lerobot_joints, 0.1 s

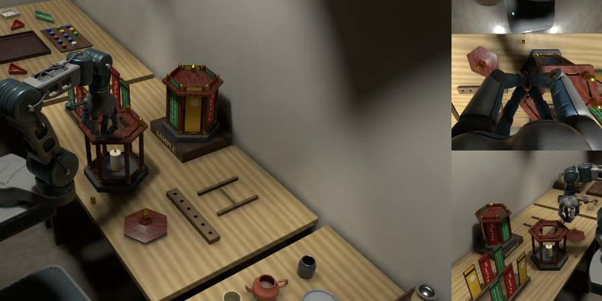R joints 60 -73 -25 122 -6 82 -18, 348 -85 276, 0 1 -100, 80 60 1, 10, tips 0 -14 156, 15 0 156, 0 15 157, -14 0 157. Torso joints 575. Base. Camera -358 -1305 1269, 58 55 -60, 72 -69 8
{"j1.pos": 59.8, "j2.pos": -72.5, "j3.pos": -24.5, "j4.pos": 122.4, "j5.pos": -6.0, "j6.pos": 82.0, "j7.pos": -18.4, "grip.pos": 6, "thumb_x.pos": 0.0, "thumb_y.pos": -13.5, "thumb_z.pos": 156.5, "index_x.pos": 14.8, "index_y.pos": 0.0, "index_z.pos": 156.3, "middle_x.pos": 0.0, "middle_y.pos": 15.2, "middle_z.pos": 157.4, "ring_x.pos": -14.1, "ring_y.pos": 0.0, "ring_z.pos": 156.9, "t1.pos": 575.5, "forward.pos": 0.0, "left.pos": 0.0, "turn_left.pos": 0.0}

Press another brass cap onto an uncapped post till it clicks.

{"j1.pos": 55.4, "j2.pos": -74.4, "j3.pos": -24.0, "j4.pos": 122.9, "j5.pos": -7.6, "j6.pos": 80.9, "j7.pos": -10.6, "grip.pos": 0, "thumb_x.pos": 0.0, "thumb_y.pos": 12.7, "thumb_z.pos": 139.2, "index_x.pos": -22.0, "index_y.pos": 0.0, "index_z.pos": 127.4, "middle_x.pos": 0.0, "middle_y.pos": -25.6, "middle_z.pos": 125.5, "ring_x.pos": 24.7, "ring_y.pos": 0.0, "ring_z.pos": 126.0, "t1.pos": 575.5, "forward.pos": 0.0, "left.pos": 0.0, "turn_left.pos": 0.0}
